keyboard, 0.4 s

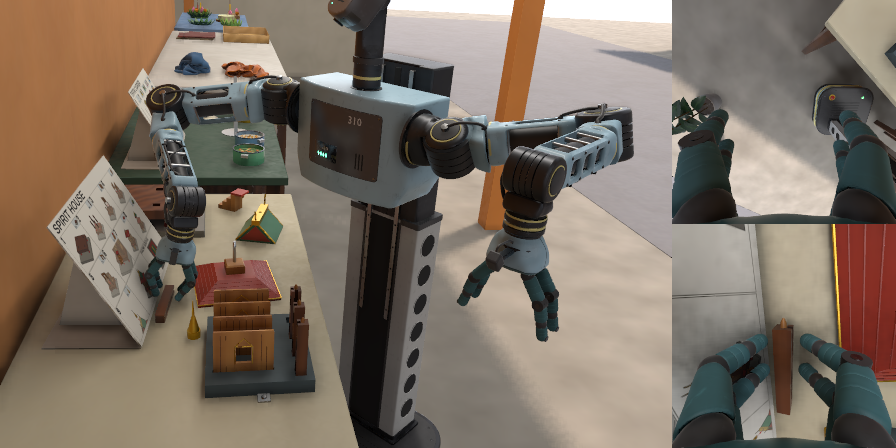R -334 733 1252, -21 98 -1, 98 21 7, 33, tips 19 -24 131, 19 24 131, -19 24 131, -19 -24 131. L 293 494 832, 0 100 0, -75 0 66, 112, tips 19 66 131, 19 -66 131, -19 -66 131, -19 66 131. Base. Camera 1500, 2 40 92, 100 -6 0

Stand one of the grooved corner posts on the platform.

R> d1 f1 x2 thumb 0 3 0 index 0 -4 0 middle 0 -3 0 ring 0 3 0
